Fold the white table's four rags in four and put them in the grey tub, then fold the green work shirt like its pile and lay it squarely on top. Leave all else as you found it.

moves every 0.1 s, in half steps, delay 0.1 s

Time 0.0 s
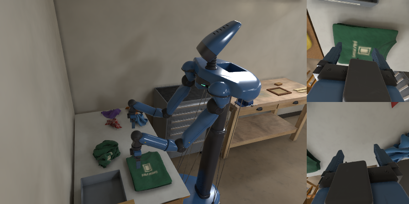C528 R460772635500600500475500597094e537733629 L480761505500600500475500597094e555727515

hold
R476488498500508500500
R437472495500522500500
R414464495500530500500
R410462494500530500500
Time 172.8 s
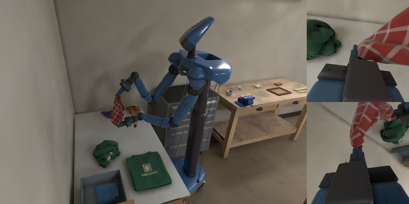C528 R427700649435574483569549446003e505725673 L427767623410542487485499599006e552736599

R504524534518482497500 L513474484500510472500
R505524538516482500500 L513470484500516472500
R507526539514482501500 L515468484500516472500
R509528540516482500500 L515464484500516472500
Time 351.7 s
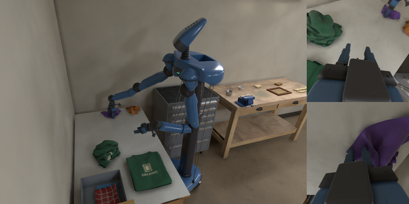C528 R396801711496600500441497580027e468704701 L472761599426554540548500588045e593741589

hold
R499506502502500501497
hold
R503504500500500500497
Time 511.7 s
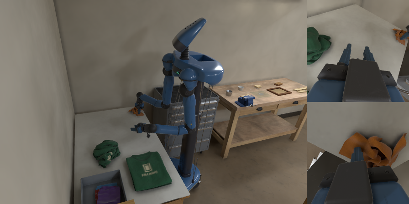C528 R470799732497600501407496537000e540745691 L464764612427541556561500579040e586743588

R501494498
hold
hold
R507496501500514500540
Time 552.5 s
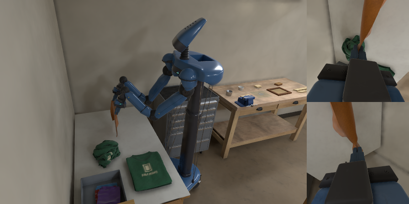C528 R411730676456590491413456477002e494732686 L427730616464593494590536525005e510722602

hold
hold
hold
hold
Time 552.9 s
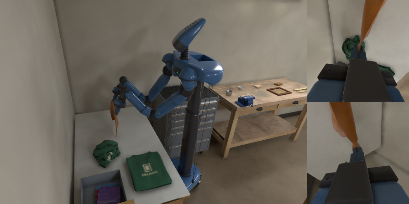C528 R411730676456590491413456477002e494732686 L426730616464593494590536525005e510722602

hold
hold
hold
hold
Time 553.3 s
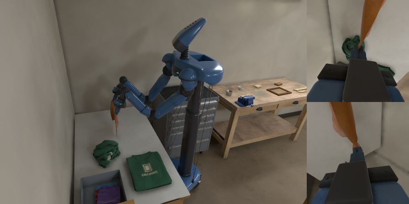C528 R411730676456590491413456477002e494732686 L427730616464593494590536525005e510722602

hold
hold
hold
hold
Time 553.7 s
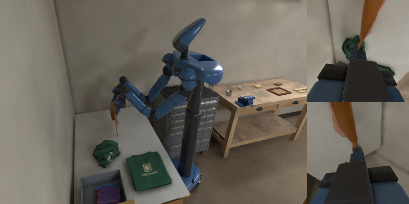C528 R411730676456590491413456477002e494732686 L427730616464593494590536525005e510722602

hold
hold
hold
hold
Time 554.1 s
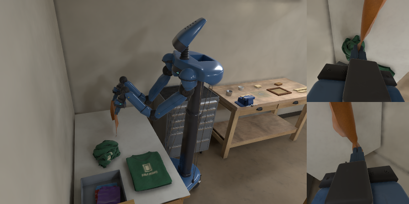C528 R411730676456590491413456477002e494732686 L427730616464593494590536525006e510722602

hold
hold
hold
hold
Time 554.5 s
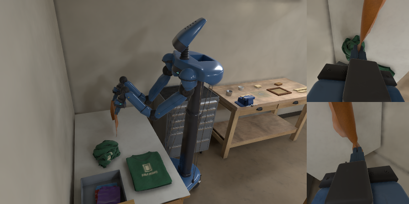C528 R411730676456590491413456477002e494732686 L427730616464593494590536525005e510722602

hold
hold
hold
R515506507 L513500506497500503500
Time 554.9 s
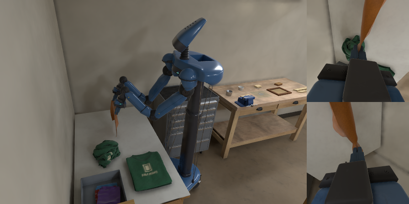C528 R411730676456590491413456477002e494732686 L426730616464593494590536525005e510722602

R528514513499500502500 L527500511496500505500
R535516518 L536498513497500507500
R535514518499500502500 L536498513497500507500
R534512515499500502500 L536500513496502505500
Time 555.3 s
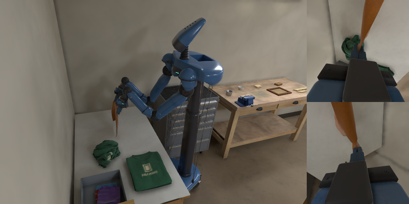C528 R415732679456589491414455477002e500735688 L431730618461592492589540524006e514725603

R533512514499500502500 L531500512496500505500
R533514514499500502500 L532502511497500507500
R534512515 L532502511497500507500
R537508512499500502500 L535500511496500505500
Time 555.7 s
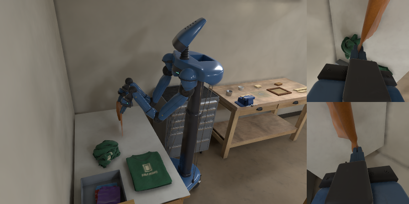C528 R423735682454588490415453478002e508738690 L439730621456589490587545522005e521730604

R536506509 L536500509496500505500
R535506511497500503500 L534500509500500510500
R535506511497500503500 L534500509500500513500
R536506509499500504500 L536502509
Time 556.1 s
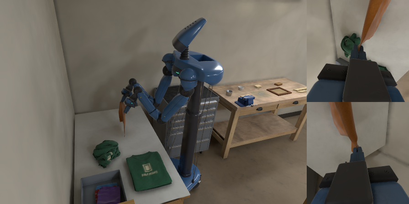C528 R431737684453587488415451479002e516741691 L446730623451587488584550522005e528734605

R536504509499500504500 L538502507497500500500
R536504509499500504500 L536502509497500500500
R536504509499500504500 L536502509497500503500
R536504509499500504500 L536502509498500506500
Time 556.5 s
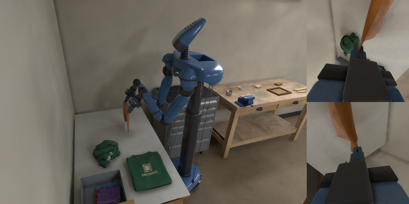C528 R439738686450586488417448479002e526743691 L454731625448585487582553521006e535737604

R536502509498500506500 L536502509498500506500
R536500509498500506500 L538502510498500506500
R535500508499500504500 L536504509499500504500
R522500505 L522502505
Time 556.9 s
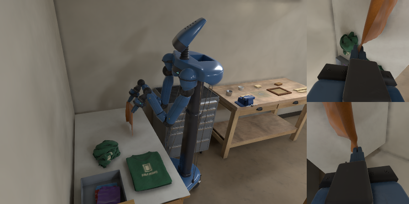C528 R447739688446583486419444480002e536745691 L462731627444582486579557520005e542739603

hold
hold
hold
R500500500
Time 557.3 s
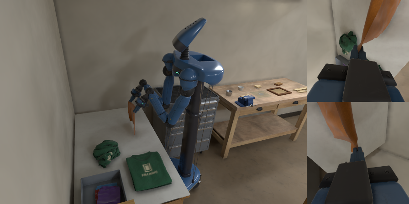C528 R450739689446583486420444480002e539745691 L465732628444581486579558520005e544740603

hold
hold
R504500501
R502500501
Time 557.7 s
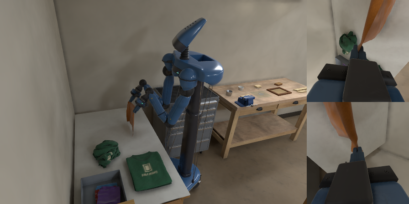C528 R450739689446583486420444480002e539745691 L465732628444581486579558520005e544740603

hold
hold
hold
hold
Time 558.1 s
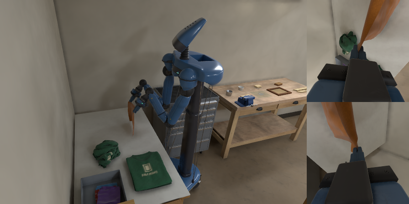C528 R450739689446583486420444480002e540745691 L465732628444581486579558520006e544740603

hold
hold
hold
hold
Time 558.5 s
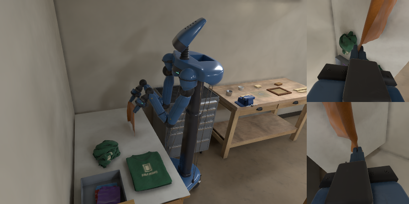C528 R450739689446583486420444480002e540745691 L465732628444581486579558520006e544740603

hold
hold
hold
hold
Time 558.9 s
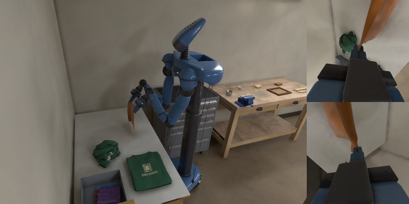C528 R450739689446583486420444480002e540745691 L465732628444581486579558520006e544740603

hold
hold
hold
hold
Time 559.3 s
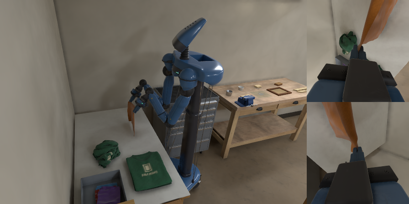C528 R450739689446583486420444480002e540745691 L465732628444581486579558520006e544740603

hold
hold
hold
hold
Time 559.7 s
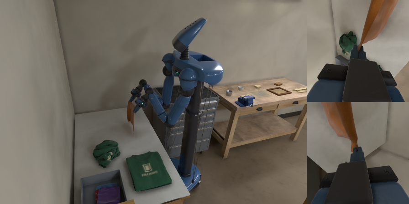C528 R450739689446583486420444480002e540745691 L465732628444581486579558520006e544740603

hold
hold
hold
hold
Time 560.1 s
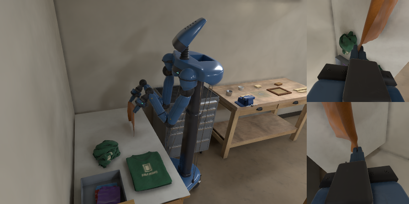C528 R450739689446583486420444480002e540745691 L465732628444581486579558520006e544740603

hold
hold
hold
hold
